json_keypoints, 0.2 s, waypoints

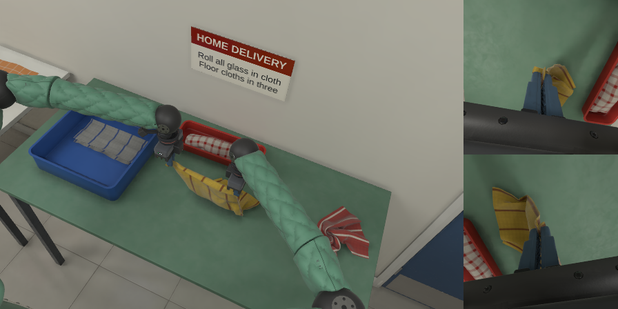R 786 -234 1071, 0 0 -100, -99 -10 0, 4. L 761 16 1094, 1 -1 -100, 100 10 0, 3. Camera 115 -472 2140, 58 24 -78, 47 -88 8
{"right": {"points": [786.1, -234.7, 1191.1, 798.1, -233.0, 1071.1, 774.5, -235.5, 1071.1]}, "left": {"points": [760.2, 16.5, 1214.4, 772.2, 16.9, 1094.4, 749.5, 14.7, 1094.3]}}

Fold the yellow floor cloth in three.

{"right": {"points": [806.6, -232.6, 1225.8, 818.6, -232.0, 1105.8, 794.9, -234.0, 1105.8]}, "left": {"points": [787.1, 23.1, 1250.5, 799.0, 24.6, 1130.5, 775.7, 22.6, 1130.5]}}
